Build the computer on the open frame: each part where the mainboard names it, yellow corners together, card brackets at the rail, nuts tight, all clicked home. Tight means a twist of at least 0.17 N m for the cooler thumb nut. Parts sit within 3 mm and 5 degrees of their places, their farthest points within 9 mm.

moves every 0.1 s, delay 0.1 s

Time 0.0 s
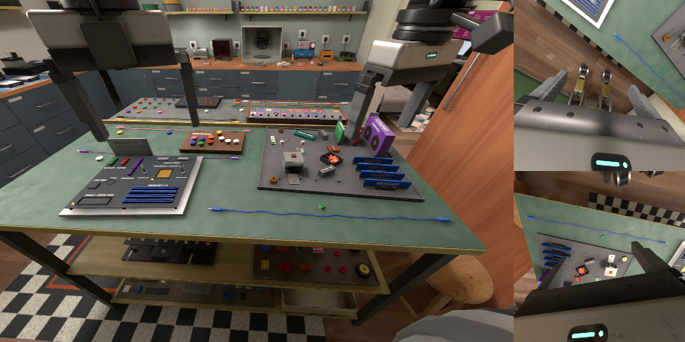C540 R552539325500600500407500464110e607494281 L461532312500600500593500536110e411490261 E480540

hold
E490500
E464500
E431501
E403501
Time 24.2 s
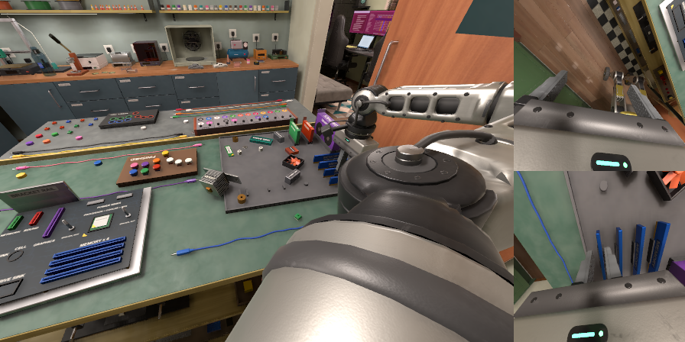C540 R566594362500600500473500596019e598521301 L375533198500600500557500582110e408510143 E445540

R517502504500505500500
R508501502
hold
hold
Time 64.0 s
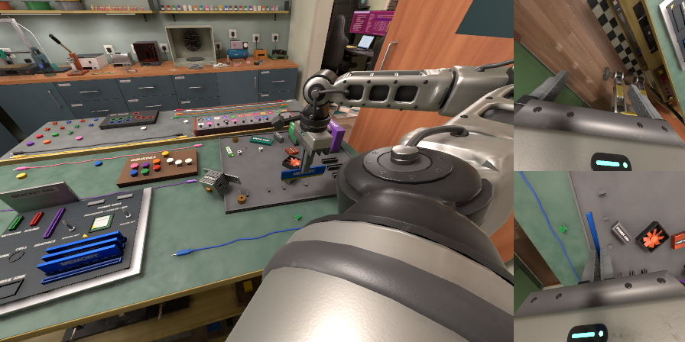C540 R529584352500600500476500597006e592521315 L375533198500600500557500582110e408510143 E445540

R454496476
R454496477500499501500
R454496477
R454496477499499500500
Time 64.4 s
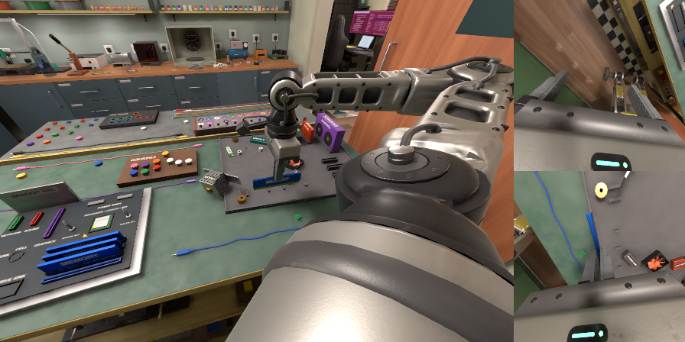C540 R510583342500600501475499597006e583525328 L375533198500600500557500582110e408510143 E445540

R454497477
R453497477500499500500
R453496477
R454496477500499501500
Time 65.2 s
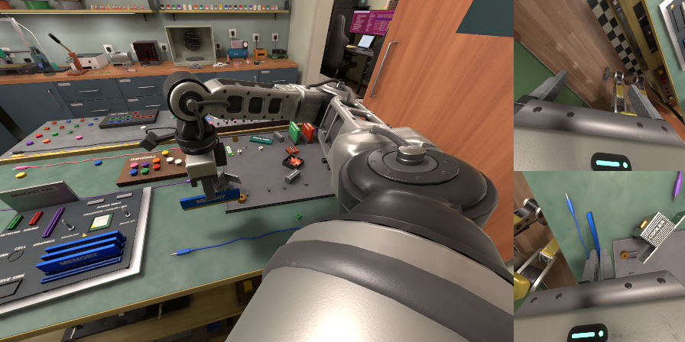C540 R470579322501600500472500596006e538539350 L375533198500600500557500582110e408510143 E445540

R453498477500498501500e444496497
R454497477e449490494
R454497477
R454498476e450495485
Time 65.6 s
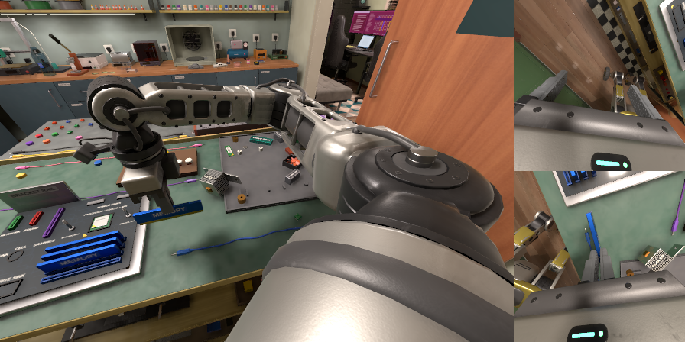C540 R450578312500600500471500596006e513538349 L375533198500600500557500582110e408510143 E445540

R454499476500499500500e452488482
R454500477e456488480
R454502477500498501500
R455505478
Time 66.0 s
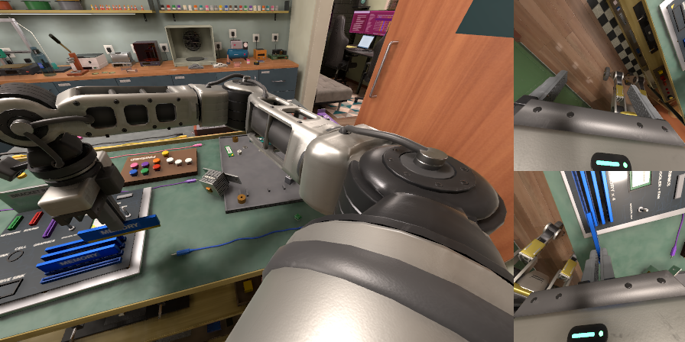C540 R431577301501600501470500595006e492534341 L375532198500600500557500582110e408510143 E445540

R456507478
R463513482
R472519486
R483521492499499501500
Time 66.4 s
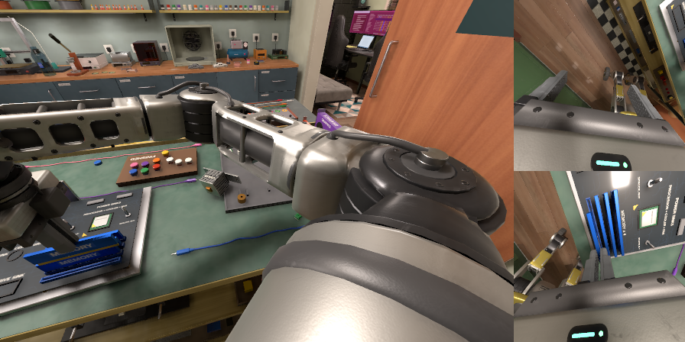C540 R414581293501600501469500595006e477534329 L375532198500600500557500582110e408510143 E445540

R493521497
R498515500
hold
hold
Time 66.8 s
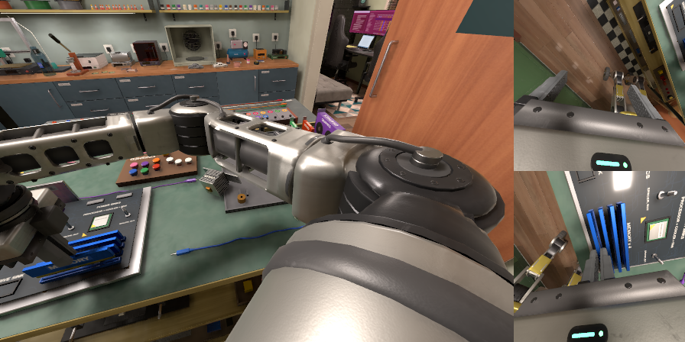C540 R410589291500600500468500595006e473538326 L375532198500600500557500582110e408510143 E445540

hold
R500504500
R500509500
R500509500
R500505500
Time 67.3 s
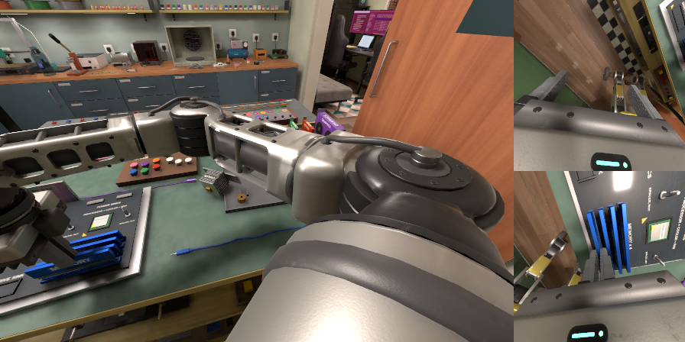C540 R410590291500600500468500595006e474539326 L375532198500600500557500582110e408510143 E445540

hold
hold
hold
R500500499500500500510
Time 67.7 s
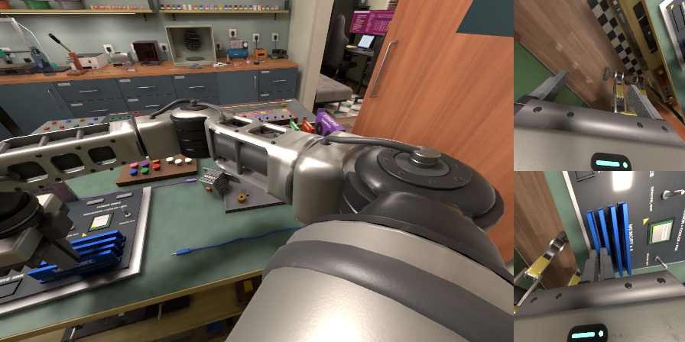C540 R410592291500600500468500595006e474540326 L375532198500600500557500582110e408510143 E445540

R500500499500500500507
R500500500
hold
R500498501
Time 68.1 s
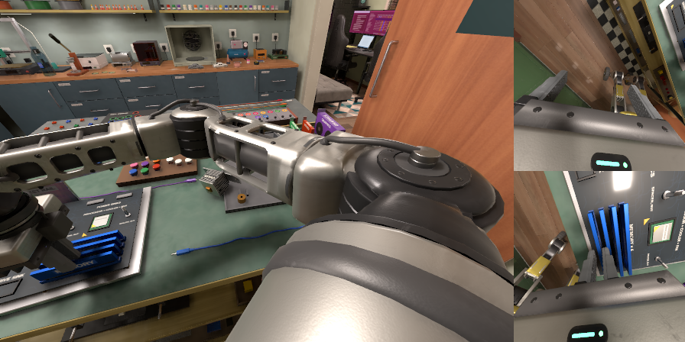C540 R410592291500600500468500595013e474540326 L375532198500600500557500582110e408510143 E445540

R500494500
R500493500
R501496500
hold
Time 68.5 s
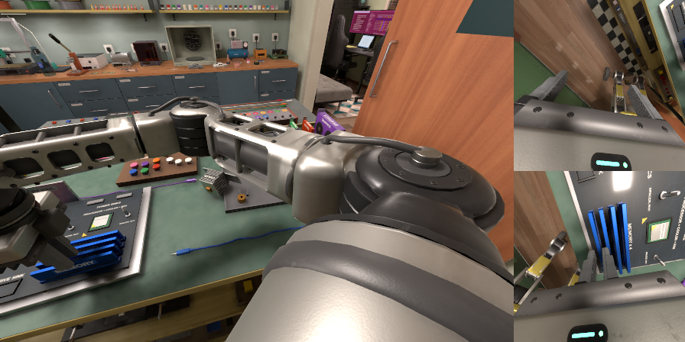C540 R410590291500600500468500595013e474539326 L375532198500600500557500582110e408510143 E445540

hold
R500500500500500500487
hold
hold
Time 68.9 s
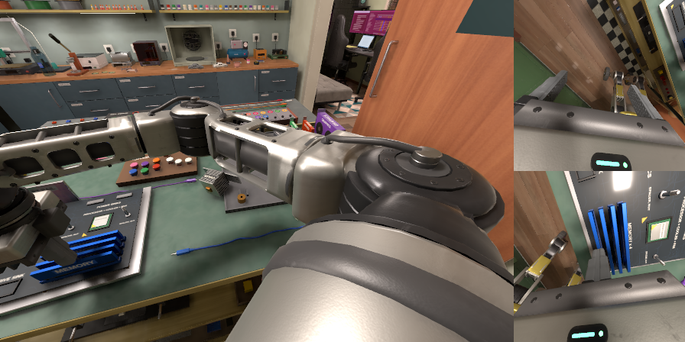C540 R410590291500600500468500595000e474539326 L375532198500600500557500582110e408510143 E445540

hold
R500501500
R500504500
R500508500
R500512500
R500515500
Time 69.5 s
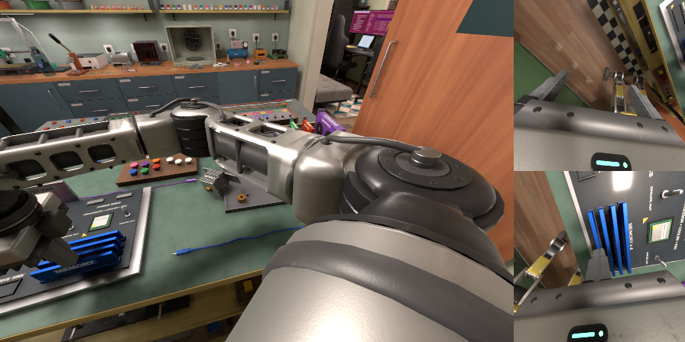C540 R410591291500600500468500595000e474539326 L375532198500600500557500582110e408510143 E445540

R500519501
R501523501
R501524501
hold
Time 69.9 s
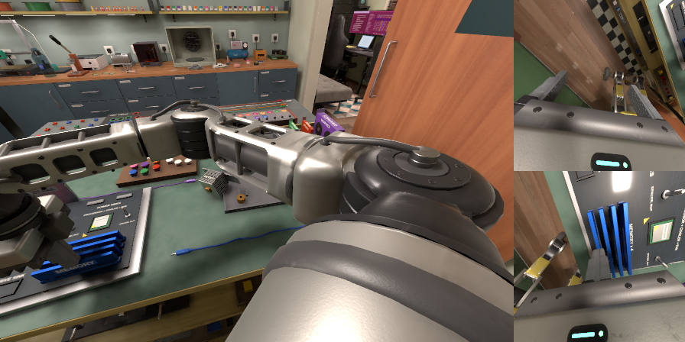C540 R410592291499600500468499595000e473540326 L375532198500600500557500582110e407510143 E445540

hold
R500511500
R500499500
R501490502500499498500
R504483505501498497500
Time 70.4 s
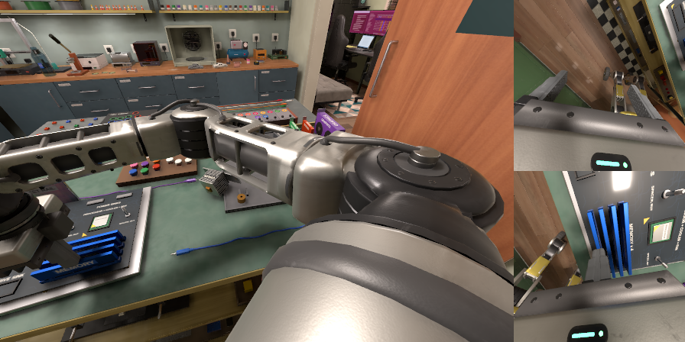C540 R411592291500600500468500595000e474539326 L375532198500600500557500582110e408510143 E445540

R512484512502496495500
R519491521503493491540
R526496530505490487540
R532499535507487485540e509484510
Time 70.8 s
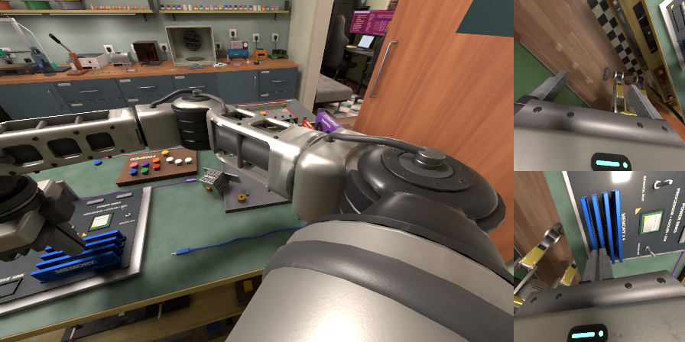C540 R415586296508600504462500593019e475536327 L375532198500600500557500582110e408510143 E445540

R535502538509486484540e510474510 Le500499499
R536503539510486484525e510469508
R536504539510486484500e509469505
R535504540511487484500e507472502
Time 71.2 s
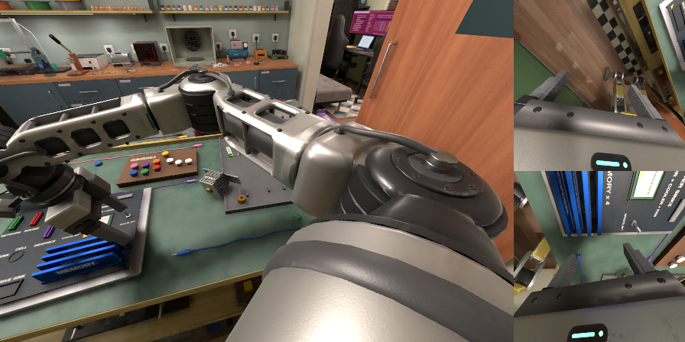C540 R429588312528594520444499583084e479527331 L375533198500600500557500582110e408510143 E445540

R535505540512487485500e509482504
R535506539513486486500
R536506539513486487500
R535505538514487488500
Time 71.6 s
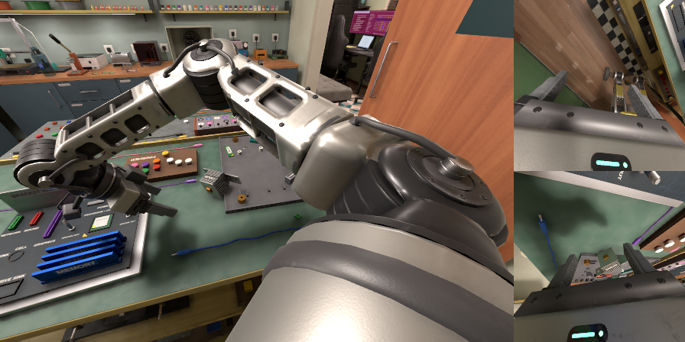C540 R444590329541581542429500570084e483519334 L375533198500600500557500582110e408510143 E445540

R532505535513488490500
R527505530512489491500
R519504521509492494500
R511503512505496496500
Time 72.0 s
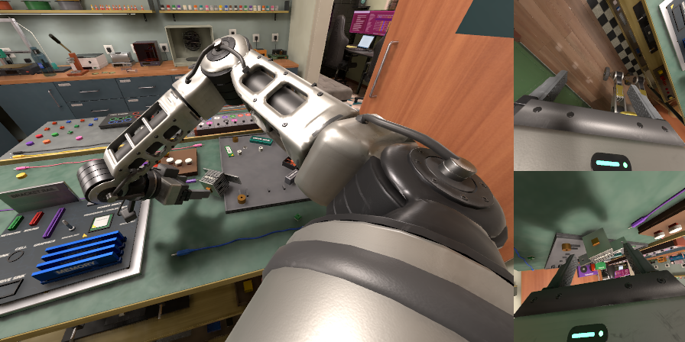C540 R458592344542564564417500556084e489519338 L375533198500600500557500582110e408510143 E445540

R505502506502498498500
hold
hold
hold
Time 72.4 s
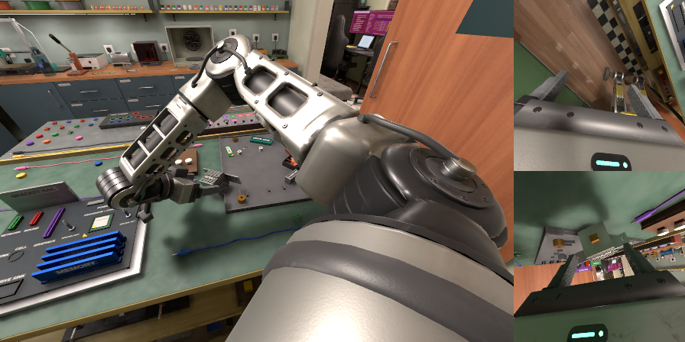C540 R461593348542559569414500552084e490519339 L375533198500600500557500582110e408510143 E445540

R501502502499500499500
R504505505498500498500
R509510510497501495500
R512514513496501493500
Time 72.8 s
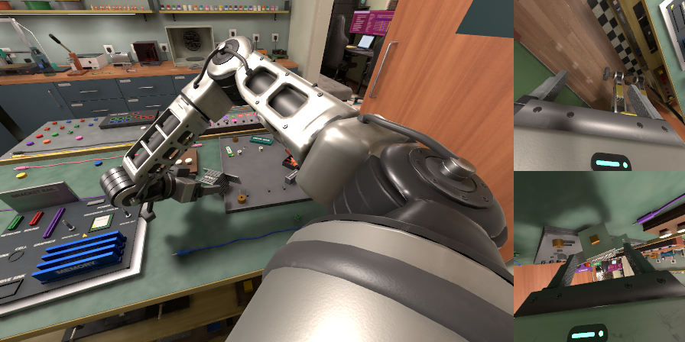C540 R462594349543560567415503552084e491519339 L375533198500600500557500582110e408510143 E445540

R513516515494500492500
R512515515494500492500
R509511512496500494500
R506508507498500496500
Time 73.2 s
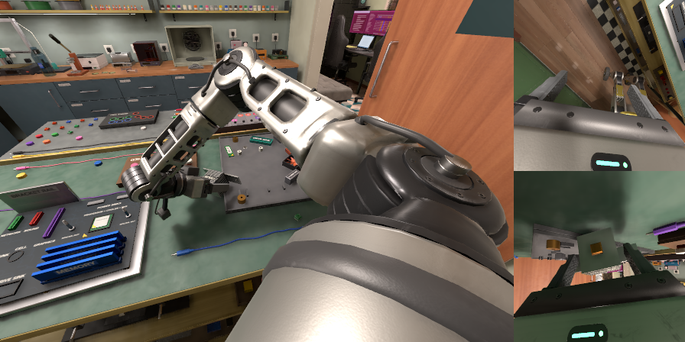C540 R468600356551559563416517552084e493523341 L375533198500600500557500582110e408510143 E445540

hold
R501501501
hold
R500500500500500500460
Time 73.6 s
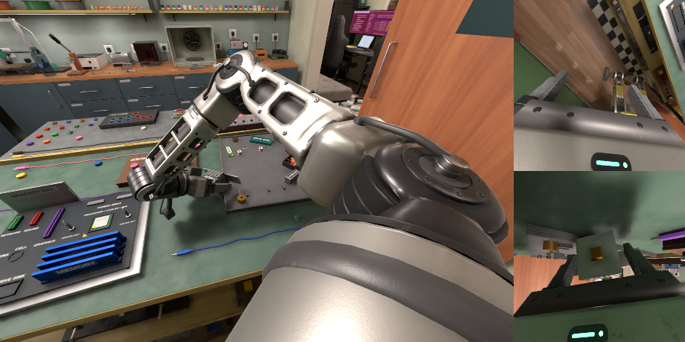C540 R469602357552559562417520551084e493524341 L375533198500600500557500582110e408510143 E445540

R500500500500500500460
R500500500500500500460
R500500500500500500490
R500500500500500500490
R500500500500500500490
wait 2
R500498500500500501500
R500495500501500502500
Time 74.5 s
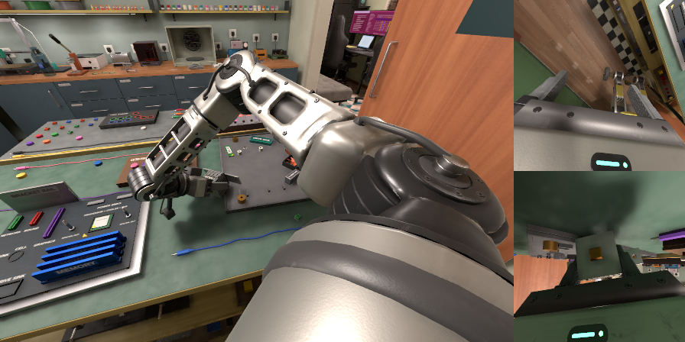C540 R469602357552559562417520551056e493524341 L375533198500600500557500582110e408510143 E445540

R500489500503500504500
R500482500505500506500
R499478499506500508500
R499477499506500508500
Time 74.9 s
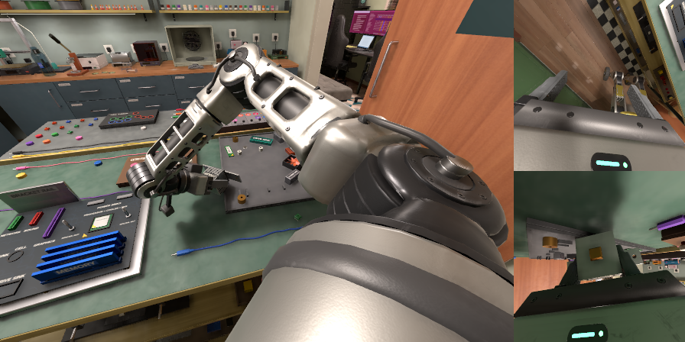C540 R469598357549559564416513552056e496521342 L375533198500600500557500582110e408510143 E445540

R500480500505501507500
R500486500503501505500
R500492500502500502500
hold
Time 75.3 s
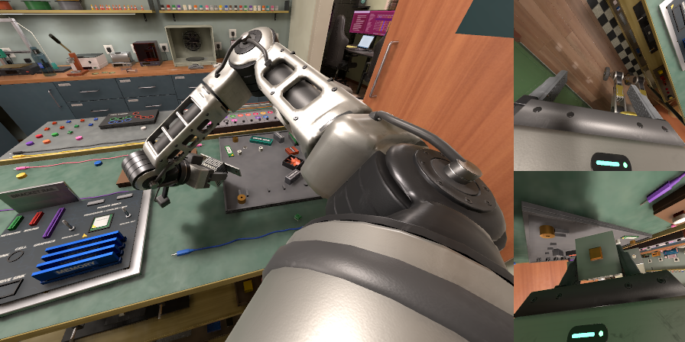C540 R469590357543560568415501553056e500516343 L375533198500600500557500582110e408510143 E445540

hold
hold
R497499498498503502500
R492498496495507504500
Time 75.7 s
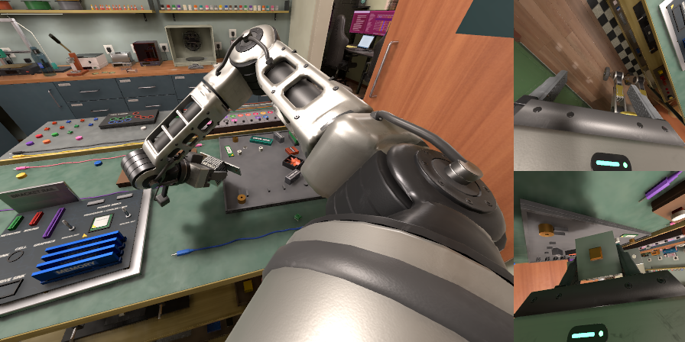C540 R469589357543559568415500553056e500516343 L375533198500600500557500582110e408510143 E445540

R485496492492514507500
R478496489489520510500
R472496487486525514500
R469496486485528517500
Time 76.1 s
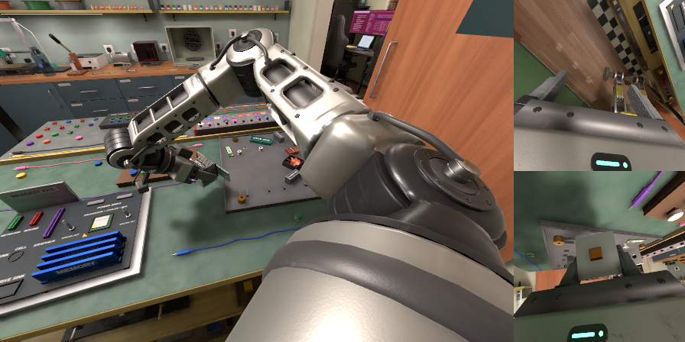C540 R461588353548573548430499572056e499517342 L375533198500600500557500582110e408510143 E445540

R468495485487530520500e497502499
R468495484490530521500
R468495484493530522500
R468495485494530523500
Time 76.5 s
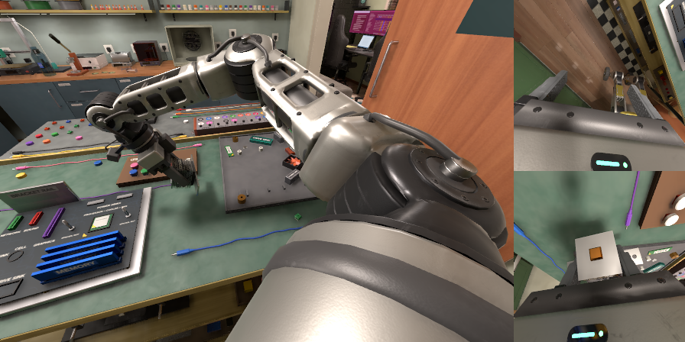C540 R447586346537592513468499595056e497518342 L375533198500600500557500582110e408510143 E445540

R468495485497530524500
R468495484500529524500
R468495484503529524500
R468495485505530524500
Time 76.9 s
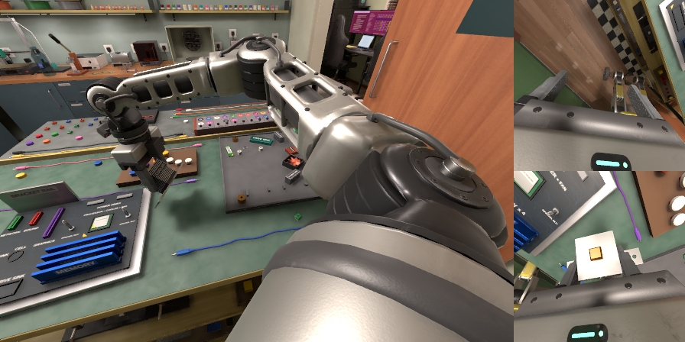C540 R434585340505600500512499599056e502519344 L375533198500600500557500582110e408510143 E445540

R468495485508530523500
R468495484510530522500e492490495
R468496483512530520500e480487489
R468497484514531519500
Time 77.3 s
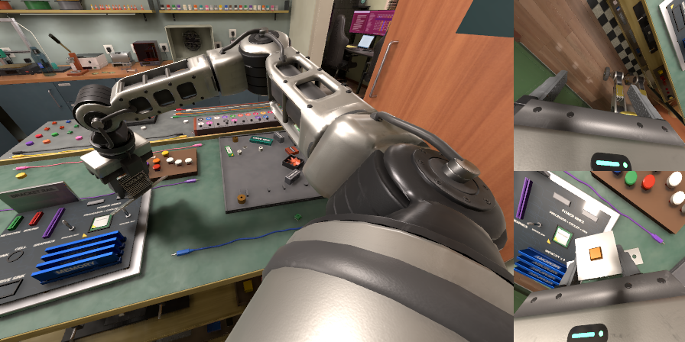C540 R420583333475595518554499584056e502517344 L375533198500600500557500582110e408510143 E445540

R468498484516531517500
R468498485518530516500
R471499486518527513500
R476500488516524510500
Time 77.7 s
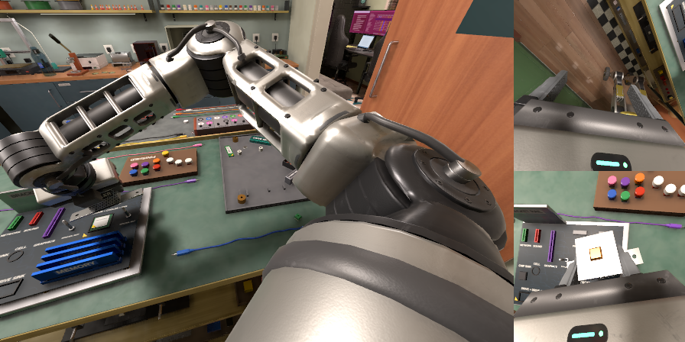C540 R406583326468579552585499553056e485514334 L375533198500600500557500582110e408510143 E445540

R483501491512517506500
R490503494507510503500
R496502498503505502500
R499500500
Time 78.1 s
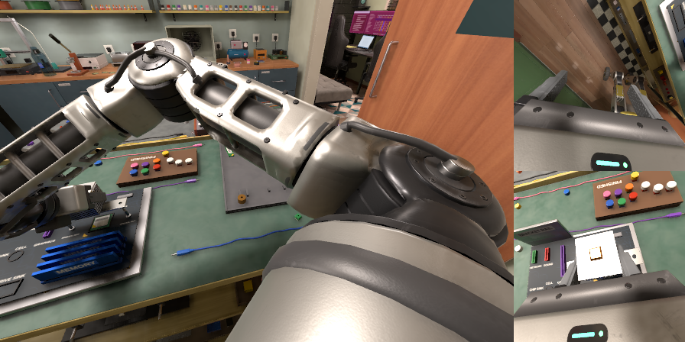C540 R400584323476568570595500533056e470518320 L375533198500600500557500582110e408510143 E445540

hold
hold
R500500500
R500501500
R500503500500500499500
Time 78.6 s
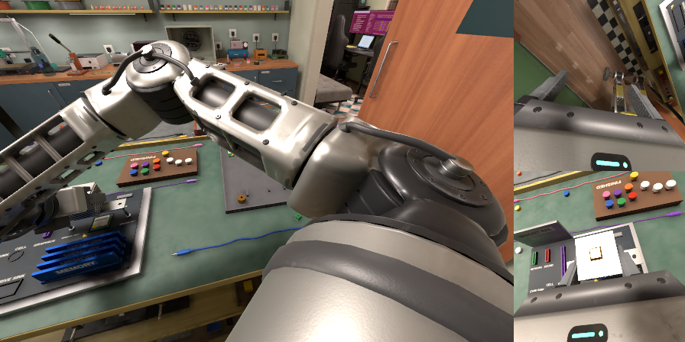C540 R399584323476567570595501532056e469519319 L375533198500600500557500582110e408510143 E445540

R500504500
R500505500
R500505500
R500505500
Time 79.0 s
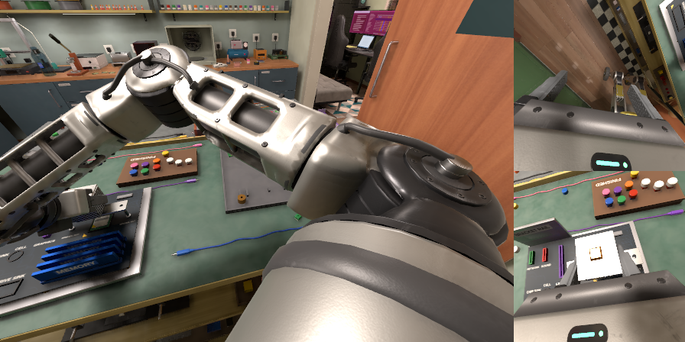C540 R399586323477568570595500532056e469520319 L375533198500600500557500582110e408510143 E445540

R501505500
R501507500
R500506500
R500504500
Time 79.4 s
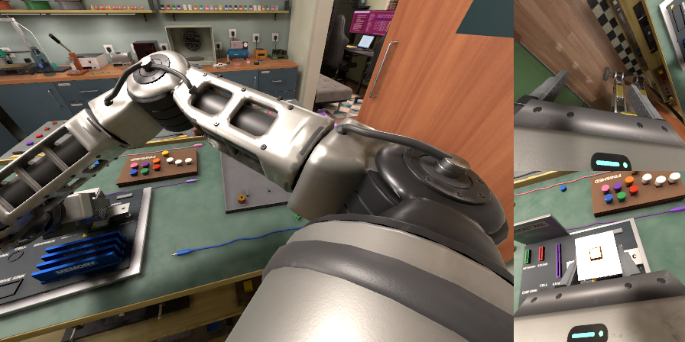C540 R399589323477568570595500532056e469522319 L375533198500600500557500582110e408510143 E445540

R500505500
R500506500
R500508500
R500511500
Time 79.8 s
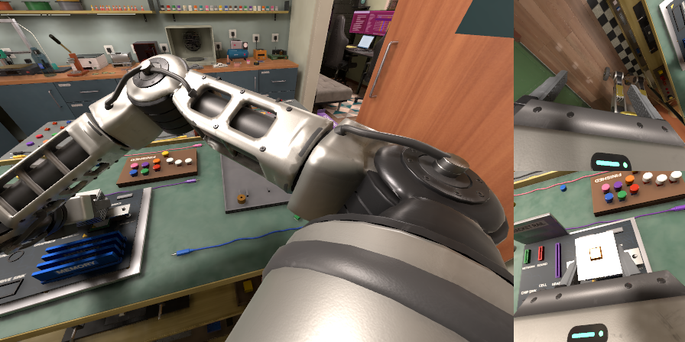C540 R399590323476567570595500532056e468523319 L375533198500600500557500582110e408510143 E445540

R500500500
hold
R499499501500500500500
hold
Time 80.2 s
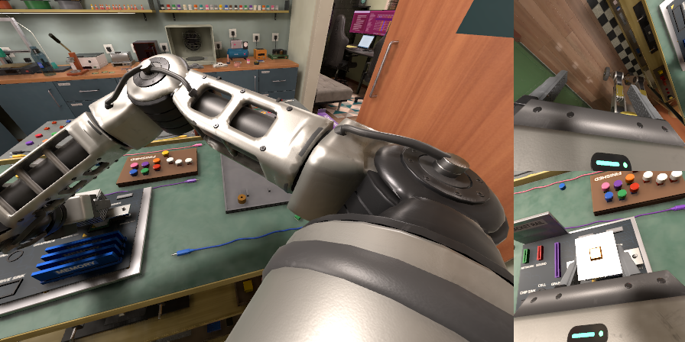C540 R399590323477568570595500532056e469522318 L375533198500600500557500582110e408510143 E445540

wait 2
R500499500
R501500501
R501502501
R501504501
